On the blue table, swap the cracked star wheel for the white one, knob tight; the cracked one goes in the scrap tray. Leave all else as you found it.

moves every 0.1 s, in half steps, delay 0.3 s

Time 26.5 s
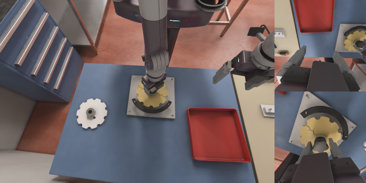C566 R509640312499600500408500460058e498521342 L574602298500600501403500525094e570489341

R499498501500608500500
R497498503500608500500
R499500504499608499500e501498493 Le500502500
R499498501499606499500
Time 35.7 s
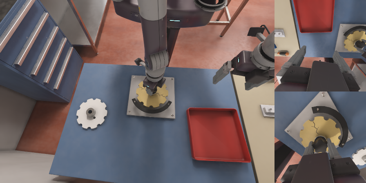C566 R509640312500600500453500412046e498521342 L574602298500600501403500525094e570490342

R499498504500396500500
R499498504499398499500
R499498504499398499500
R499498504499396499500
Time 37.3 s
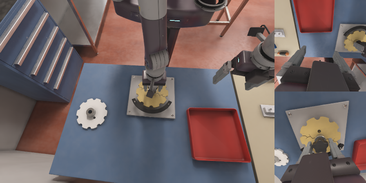C566 R509640312500600500599500487060e498521343 L574602298500600501403500525094e570490342

R499498501500604500500
R497498503500604500500
R497498503500604500500
R499498501500604500500
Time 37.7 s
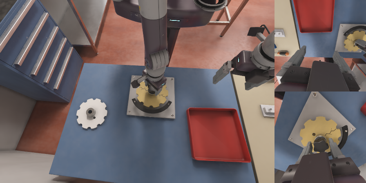C566 R509640312500600500559500419058e498521343 L574602298500600501403500525094e570490342

R499498501500604500500
R500498503499604499500
R500498503499604499500
R499498501501604499500e501498493 Le500502500
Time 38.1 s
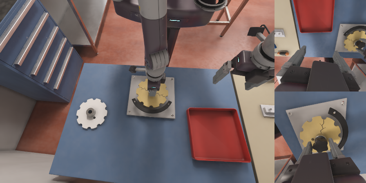C566 R509640312500600500483500401058e498521343 L574602298500600501403500525094e570490342

R499498501501604499500
R497500503500604500500
R499498504500604500500
R500498503500604500500
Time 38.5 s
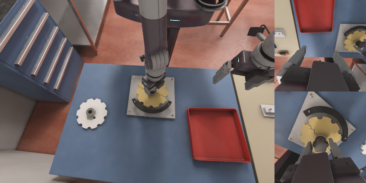C566 R509640312500600500417500444058e498520342 L574602298500600501403500525094e570490342

R499498501500602500500
R499498501499602499500
R497498503499604499500
R497500503500604500500
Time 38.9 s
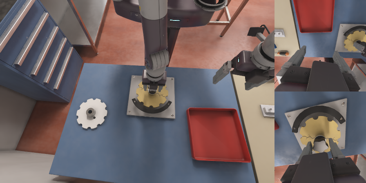C566 R509640312500600500404500529058e498520342 L574602298500600501403500525094e570490342

R500498503500604500500
R500498503500604500500
R499498501499604499500
R499498501499604499500
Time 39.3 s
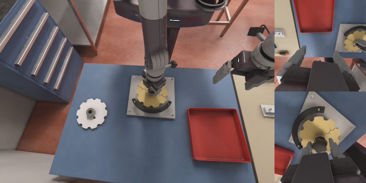C566 R509640312500600500454500589058e498520342 L574602298500600501403500525094e570490342

R499498501500598500500
R499498501500560500500
R500498503500512500460
R499498504500458500460
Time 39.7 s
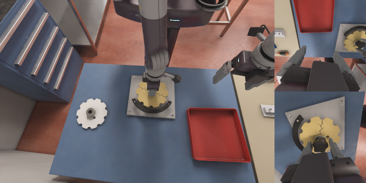C566 R509640312500600500522500598058e498520342 L574602298500600501403500525094e570490342

R497498503500418500460
R499498504500402500490
R499498504500398500490
R499498504500398500490
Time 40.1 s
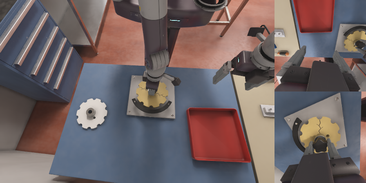C566 R509640312500600500507500600045e498520342 L574602298500600501403500525094e570490342

R499498504500400500500
R499498504500400500500
R497498503500400500500
R497498503500400500500
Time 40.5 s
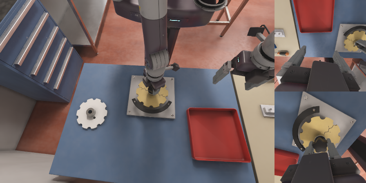C566 R509640312500600500436500576045e498520342 L574602298500600501403500525094e570490342

R499498504500400500500
R499498504500398500500
R499498504500400500500
R499498504500400500500
